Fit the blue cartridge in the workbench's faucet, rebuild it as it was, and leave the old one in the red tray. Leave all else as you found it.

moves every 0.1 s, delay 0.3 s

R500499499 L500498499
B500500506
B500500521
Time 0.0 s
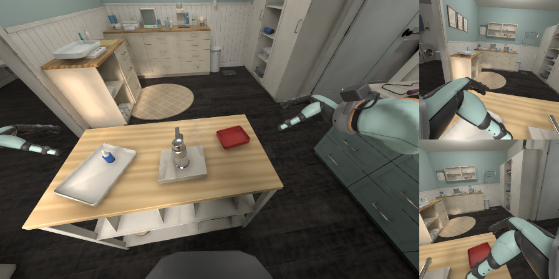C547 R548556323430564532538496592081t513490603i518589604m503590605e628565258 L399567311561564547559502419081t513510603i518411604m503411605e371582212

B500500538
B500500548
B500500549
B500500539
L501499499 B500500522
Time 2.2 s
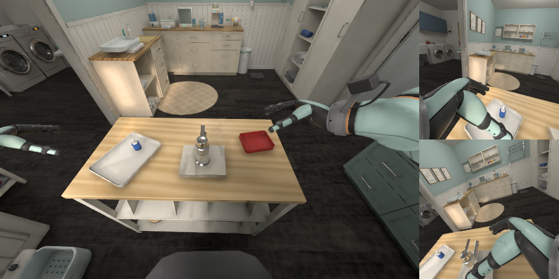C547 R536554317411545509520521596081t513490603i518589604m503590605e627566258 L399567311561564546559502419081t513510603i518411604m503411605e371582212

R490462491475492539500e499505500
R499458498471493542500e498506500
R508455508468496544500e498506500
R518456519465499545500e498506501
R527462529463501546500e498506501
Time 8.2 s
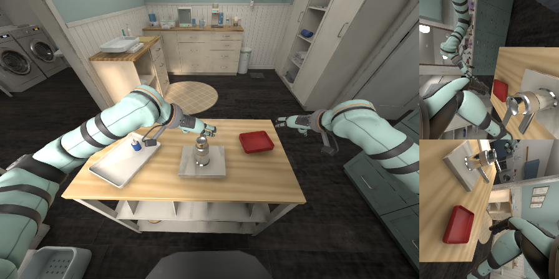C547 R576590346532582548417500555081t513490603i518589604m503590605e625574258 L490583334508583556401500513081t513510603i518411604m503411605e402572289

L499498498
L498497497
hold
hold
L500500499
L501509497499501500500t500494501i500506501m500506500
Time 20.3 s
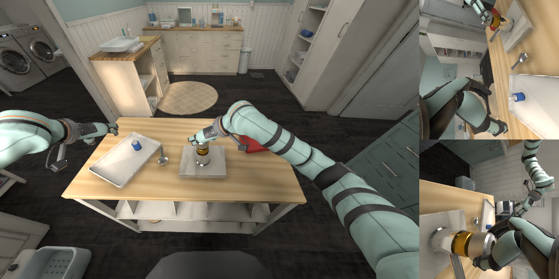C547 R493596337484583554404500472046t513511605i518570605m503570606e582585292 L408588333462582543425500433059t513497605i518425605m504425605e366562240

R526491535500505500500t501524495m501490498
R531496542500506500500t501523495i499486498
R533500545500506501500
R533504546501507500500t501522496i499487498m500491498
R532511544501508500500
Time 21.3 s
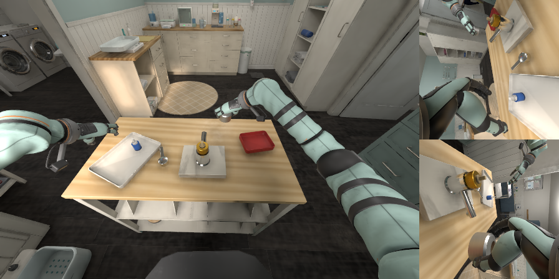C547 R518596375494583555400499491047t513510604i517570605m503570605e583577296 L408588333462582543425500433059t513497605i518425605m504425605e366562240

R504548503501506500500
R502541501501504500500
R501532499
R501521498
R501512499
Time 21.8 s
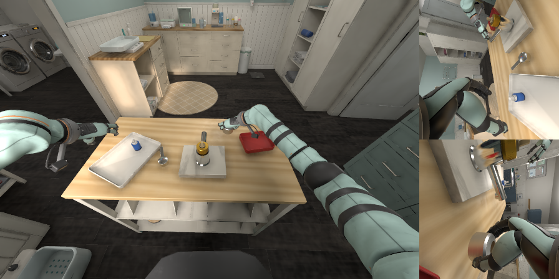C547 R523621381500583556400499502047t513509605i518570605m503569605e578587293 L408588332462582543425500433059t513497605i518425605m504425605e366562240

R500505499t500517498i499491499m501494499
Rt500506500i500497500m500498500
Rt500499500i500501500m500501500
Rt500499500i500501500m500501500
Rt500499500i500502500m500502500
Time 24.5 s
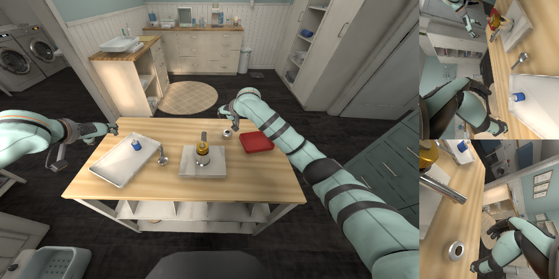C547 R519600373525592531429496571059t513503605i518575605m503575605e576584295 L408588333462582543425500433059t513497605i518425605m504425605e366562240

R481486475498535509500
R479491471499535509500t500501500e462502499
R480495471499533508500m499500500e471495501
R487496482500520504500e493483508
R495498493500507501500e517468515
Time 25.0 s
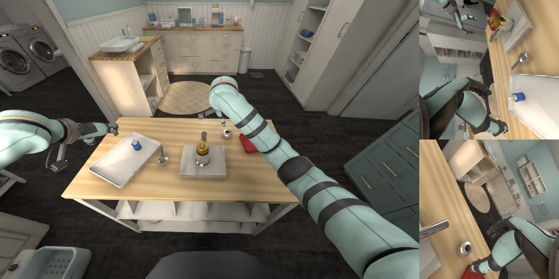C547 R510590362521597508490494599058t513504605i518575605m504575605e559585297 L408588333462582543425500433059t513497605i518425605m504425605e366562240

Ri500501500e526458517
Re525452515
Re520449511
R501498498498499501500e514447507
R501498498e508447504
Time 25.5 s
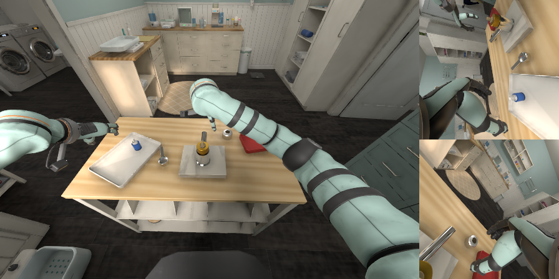C547 R505589356518598505516492598058t513504605i518575605m503575605e559573302 L408588333462582543425500433059t513497605i518425605m504425605e367562240

Re502448501
Re497449497
Re491450494
Re487455492
Re482457490
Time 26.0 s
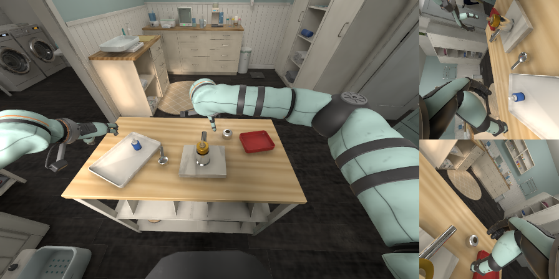C547 R506589355518598504515493599059t513504605i518575605m503575605e566544305 L408588332462582543425500433059t513497605i518425605m504425605e366562240

Rt500499500i500499500e475459487
R495497490500510503500t500500499e469468487
R485498477500525507500e464482489
R480497471501531508500e461489490
R480499471501530508500e464493490
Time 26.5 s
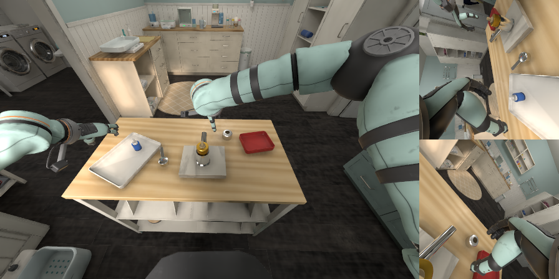C547 R506590356517598504515494599059t513504605i518575605m503575605e557518300 L408588333462582543425500433059t513497605i518425605m504425605e366562240

R483499474501525507500t500500501
R487499480500520505500
R492498486500514503500
R495499491500508502500
R498499495500504502500
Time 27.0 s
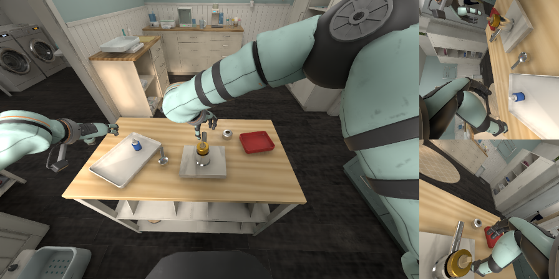C547 R495590341503600501564498577059t513504604i518574605m503575605e539510294 L408588333462582543425500433059t513497605i518425605m504425605e367562240

hold
R501498498
hold
hold
hold
hold
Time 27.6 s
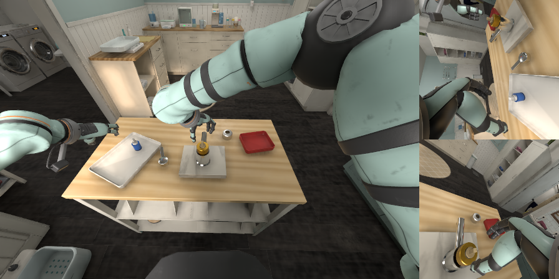C547 R493590338500600501573500569058t513504605i518574605m503575605e535510292 L408588333462582543425500433059t513497605i518425605m504425605e367562240

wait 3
R502511499500501500500
R502523499
R502526500
R502525500500500500500t500501500i500497500m500497500
R502524499t500506500i500491500m500492500
R501520499500500500500t500510500i500488500m500488500
R501511499t500510500i500488500m500488500
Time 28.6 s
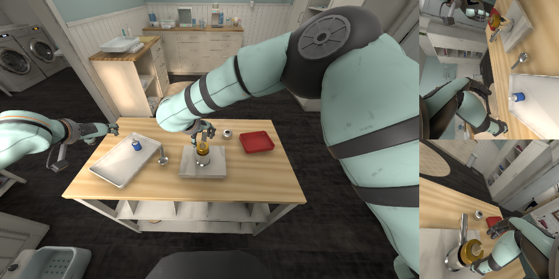C547 R493597338500600500573500568058t513504605i518574605m503575605e533515294 L408588333462582543425500433059t513497605i518425605m504425605e367562240

Rt500509500i500501500m500494500
Rt500503499i500497499m500499499
Rt501513498i499490498m501496498
Rt501523495i499483496m501492497
Rt501526494i499481496m501490497
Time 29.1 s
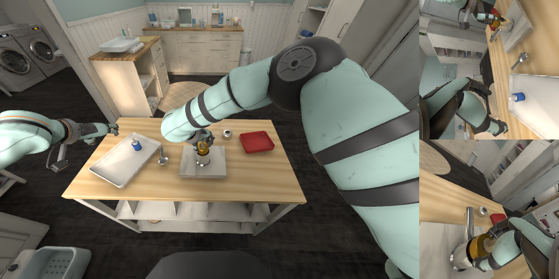C547 R493607339500600500573500568043t513510605i518566606m503564606e531520296 L408588333462582543425500433059t513497605i518425605m504425605e367562240

Rt502527494i500480496m500489498
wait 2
Rt502528493
R500499498500498500500
R500499498500488500500
R501499499500480500500
R501499498500485501500
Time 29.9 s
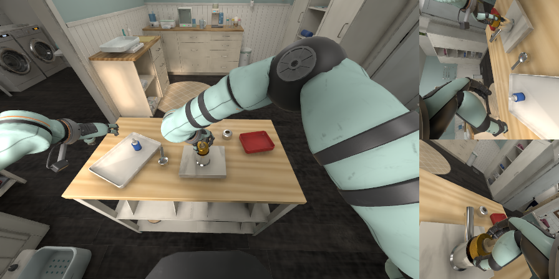C547 R493607339500600500573500568040t513511605i519565605m503563605e531520296 L408588333462582543425500433059t513497605i518425605m504425605e366562240

hold
R501499499500499500500
hold
R501499499500496500500t500520496i498485497m501492498
R501499499500479500500t500507499i499495499m500497499
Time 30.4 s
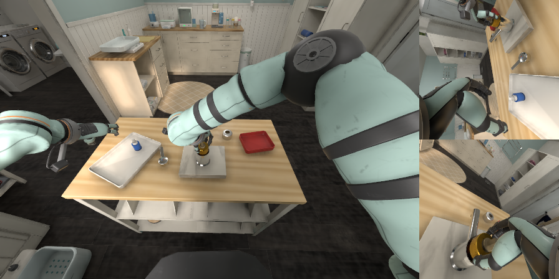C547 R493607338500600500557500582040t514512605i519565605m503564606e536519297 L408588333462582543425500433059t513497605i518425605m504425605e366562240

R501499499500460501500t500501500i501500500m500499500
R501499499500451501500t500501500i501499500m500499500
R501499498500449500500t498504500i499499500m501499500
R501499498500449500500t498510499i498495499m501497499
R501499499500450501500t499514498i498492499m501495498
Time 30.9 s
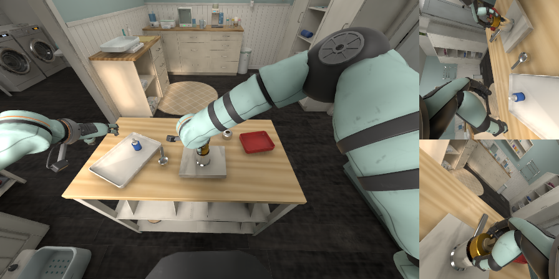C547 R493607339500600500529500596042t514511604i519566605m502564606e545518299 L408588333462582543425500433059t513497605i518425605m504425605e367562240

R502499499499455501500t500515498i499490499m501493498e531508500
R502499498499460501500e513499499
R501499498500464501500
R501498499500467501500t500513498e515518503
R501498500500468501500e527546507
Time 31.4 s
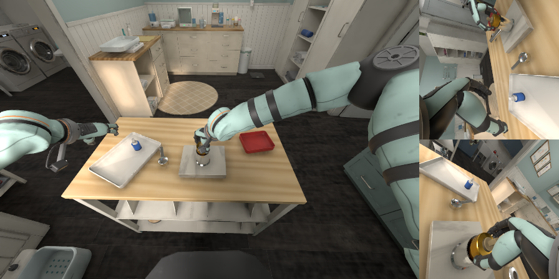C547 R493607338501600500440501580041t514513604i518567605m503565605e567523301 L408588333462582543425500433059t513497605i518425605m504425605e366562240

R502499500500467500500e523558507
R502499499500460500500
R502499499500453500500
R502499499500449501500
R501498499500450501500t499510499i500492499m501495499
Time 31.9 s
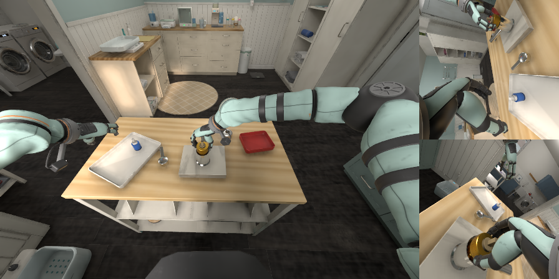C547 R493607338501600500402501520041t514512605i518567606m503565605e577537303 L408588333462582543425500433059t513497605i518425605m504425605e366562240

R501498499500459501500t500503500i500497500m500498500e460523503
R502499498501471500500t500499500i500501500m500501500e467520501
R502499498501487499500t500499500
R502499498500505499500t500498500i500502500m500502500e501506499
R502499499500528499500t500497500i500502500m500502500
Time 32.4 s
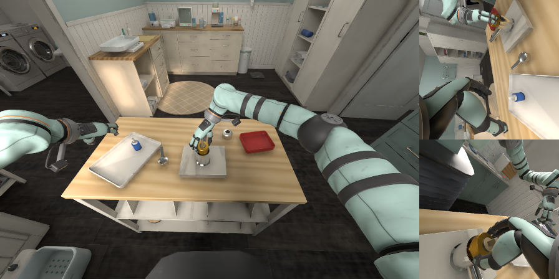C547 R493606338499600499421498439042t514512605i518568606m502566606e565557305 L408588332462582543425500433059t513497605i518425605m504425605e367562240

R502499499501546499500t500494500i500505500m500506500
R502499499501553500500t499495500m501505500
R501498499500555500500
R500498498500553501500t499499500i499500500
R500498497501550501500i500499500
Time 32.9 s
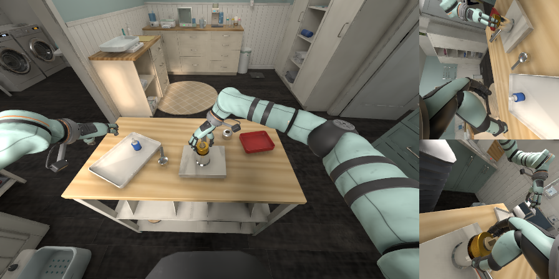C547 R493607338501600500403501477052t514507605i518572606m502571606e571560304 L408588332462582543425500433059t513497605i518425605m504425605e366562240

R500498497500550501500
R500498498500551501500
R500498499501552501500
R500498500501554500500
R500498499501555499500
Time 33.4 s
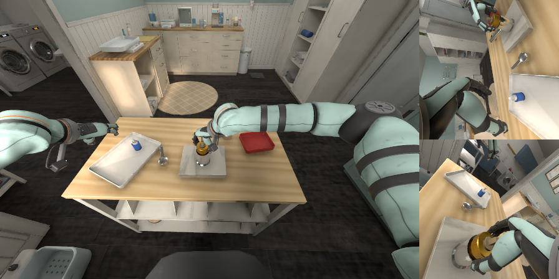C547 R493607338501600499428502569055t513505605i518573606m503573606e580547303 L408588333462582543425500433059t513497605i518425605m504425605e366562240

R500498499501555499500m500499500e449483504
R501498499501554499500t499506500i500495500m500495500
R501498498500554498500t499510500i500491500
R501497498500544498500t500504500i500496500m500494500
R501497499501528499500t500498500i500495500m500494500
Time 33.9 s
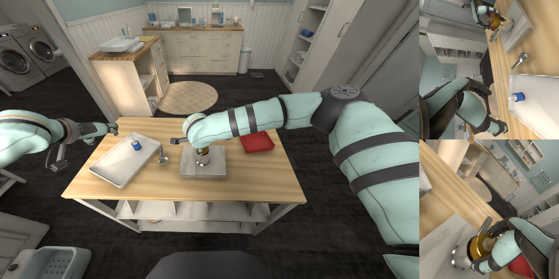C547 R493607338499600499523501597055t513505605i518573606m503573606e562540305 L408588332462582543425500433059t513497605i518425605m504425605e366562240

R502498499501498499500t501502499i499498499m500499499
R502498499500466499500t501508499i499495499m500499499
R502498499500450500500t501513499i499493499m500498499
R502498499500446501500i500492499
R501499499500445501500t499513499i500490499m500496500
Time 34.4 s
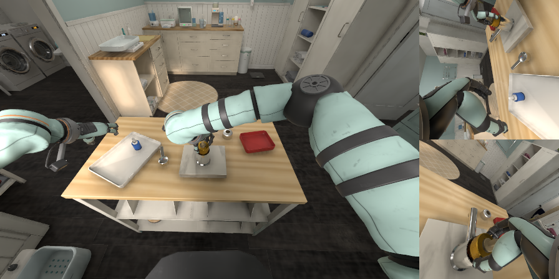C547 R493606338500600500559500581044t513510604i518567605m503566605e546534303 L409588332462582543425500433059t513497605i518425605m504425605e367562240

R501499499500444500500m500496499e548518495
R501498498500444500500
R501499498500445501500i500489499
R502499499500447501500
R502499499500449501500
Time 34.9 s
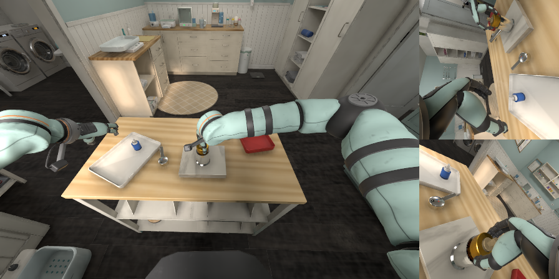C547 R493607338501600499460501592041t513512605i518567605m503566605e572544304 L408588333462582543425500433059t513497605i518425605m504425605e366562240

R502499500500449501500
R502498500499447501500
R502499499499445501500
R502499499499445502500
R501498499500451501500t499505499i500494499m500497499
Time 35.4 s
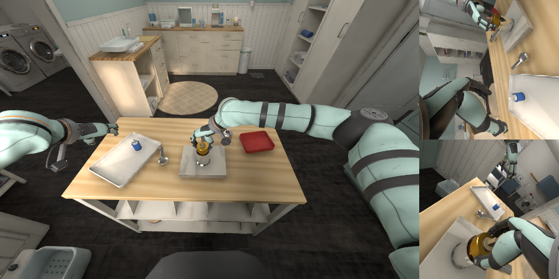C547 R493607338502600501401502517041t513513605i518568606m503566605e581551302 L408588333462582543425500433059t513497605i518425605m504425605e366562240

R501498499500462501500t501500500i500499500m500499500
R502498498500479500500t501499500i500501500m500501500
R502499498500496500500t500498500i500502500m500502500e492505500
R502499499500516499500t500498500i500502500m500502500e514508498
R502498499500538499500t500497500i500502500m500503500
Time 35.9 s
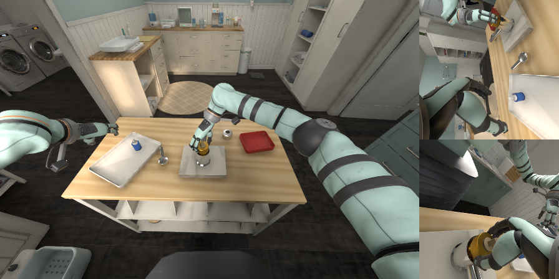C547 R493606338499600500423499436043t513512605i518569606m503567605e563560305 L408588333462582543425500433059t513497605i518425605m504425605e367562240

R501498499500551500500t500494500i500504500m500505500
R501498499501555500500t500495500i500504500m501505500
R501498498501554501500m501502500
R500498497500552502500i500499500
R499498497500552501500
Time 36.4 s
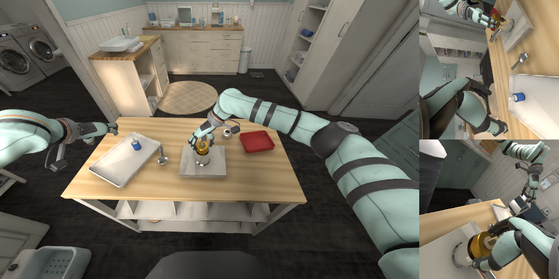C547 R493606338502600500401502488053t513507605i518573606m503572605e573561303 L408588332462582543425500433059t513497605i518425605m504425605e366562240

R499498498500552501500
R500498499501552501500
R500498499501553501500
R500498499501555500500
R500498499501555499500
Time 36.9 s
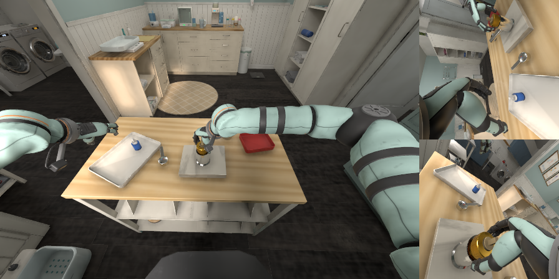C547 R493606338501600499429502571055t513505605i518573606m504573605e580549303 L408588332462582543425500433059t513497605i518425605m504425605e366562240

R500498498501555499500t500504500i500497500m500496500
R501498498500555499500t500509500i500491500m500495500
R501498499500548499500t500509500i500495500m500495500
R500497499501535499500t500504500i500496500m500495500
R501497499501520499500t501498500i500499500m500495500
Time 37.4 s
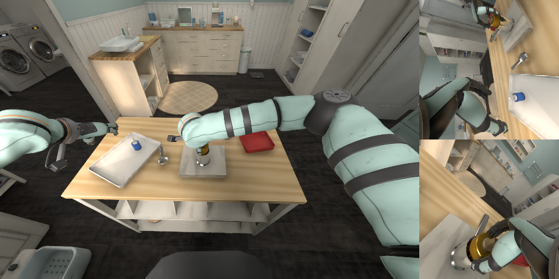C547 R493606338499600499535501594052t513507605i518571606m504572605e559542305 L408588332462582543425500433059t513497605i518425605m504425605e366562240

R502498499500509499500t502502500i500497500m499500500
Rt501508499i500494499m500500499
Rt501514498i500492498m500498499
Ri499493499
Rt501514498i499491499m500496500
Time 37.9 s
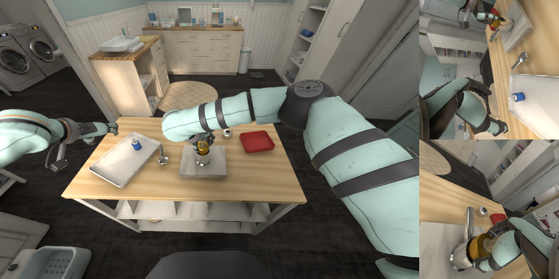C547 R493606338500600500573500568045t512509605i518566606m503566605e544537304 L408588332462582543425500433059t513497605i518425605m504425605e367562240

R501498499m500497500
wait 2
R501498499500477500500
R501498499500453501500
R502499499500446501500
R502498499500446501500
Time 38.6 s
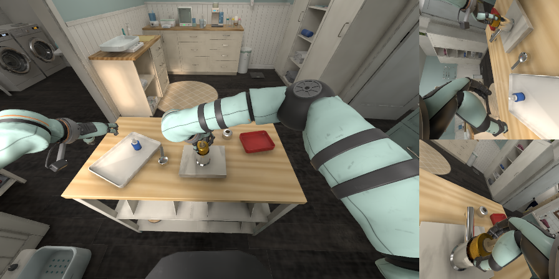C547 R493606338501600500573500568042t512511604i518566605m503565605e544537303 L408588332462582543425500433059t513497605i518425605m504425605e367562240

R501498499500446500500t499513498
R501499498500445500500e544517493
R502499498500445501500
R502499498499445501500
R502498499499446501500t498511499m501496499
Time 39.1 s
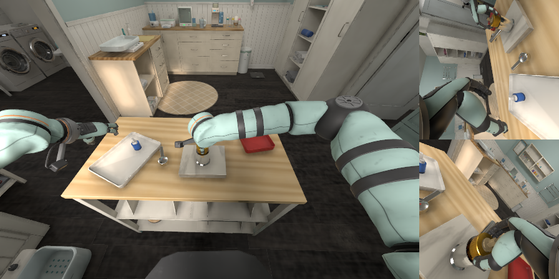C547 R493606338501600500485500599042t514511604i518566606m503566605e569547305 L408588332462582543425500433059t513497605i518425605m504425605e366562240

R502498500499448501500
R502498500499448501500
R502498499499446501500
R502498499499445501500
R501499499499446501500t499508499i500490499m500496499
